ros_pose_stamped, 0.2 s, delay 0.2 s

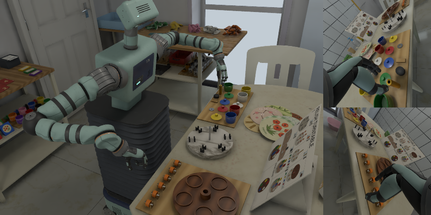R 307 -392 866, 0 0 -100, 82 58 -1, 26, tips 13 11 105, 13 64 105, 5 36 62. L 358 450 865, 0 0 -100, -77 63 0, 37, tips 13 -13 105, 20 -61 105, 5 -63 105. Base. Camera 819 -1021 1637, -44 72 -53, 87 48 -7
right_pose: {position: {x: 0.3065, y: -0.3917, z: 0.8656}, orientation: {x: -0.460, y: -0.888, z: 0.002, w: 0.001}}
right_gripper: {position: 0.0258}
right_thumb: {thumb_x: 0.0130, thumb_y: 0.0115, thumb_z: 0.1047}
right_index: {index_x: 0.0129, index_y: 0.0636, index_z: 0.1054}
right_middle: {middle_x: 0.0053, middle_y: 0.0361, middle_z: 0.0624}
left_pose: {position: {x: 0.3583, y: 0.4504, z: 0.8654}, orientation: {x: 0.428, y: -0.904, z: 0.000, w: 0.001}}
left_gripper: {position: 0.0367}
left_thumb: {thumb_x: 0.0129, thumb_y: -0.0128, thumb_z: 0.1046}
left_index: {index_x: 0.0196, index_y: -0.0613, index_z: 0.1054}
left_middle: {middle_x: 0.0055, middle_y: -0.0627, middle_z: 0.1053}
base: {forward: 0.0000, left: 0.0000, turn_left: 0.000}

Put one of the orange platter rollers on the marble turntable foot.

right_pose: {position: {x: 0.3352, y: -0.3328, z: 0.8521}, orientation: {x: -0.323, y: -0.946, z: -0.002, w: 0.002}}
right_gripper: {position: 0.0216}
right_thumb: {thumb_x: 0.0121, thumb_y: 0.0161, thumb_z: 0.1043}
right_index: {index_x: 0.0124, index_y: 0.0630, index_z: 0.1056}
right_middle: {middle_x: 0.0053, middle_y: 0.0371, middle_z: 0.0624}
left_pose: {position: {x: 0.3584, y: 0.4509, z: 0.8608}, orientation: {x: 0.436, y: -0.900, z: 0.000, w: 0.002}}
left_gripper: {position: 0.0291}
left_thumb: {thumb_x: 0.0129, thumb_y: -0.0176, thumb_z: 0.1042}
left_index: {index_x: 0.0199, index_y: -0.0611, index_z: 0.1049}
left_middle: {middle_x: 0.0055, middle_y: -0.0621, middle_z: 0.1054}
base: {forward: -0.0001, left: 0.0001, turn_left: 0.000}
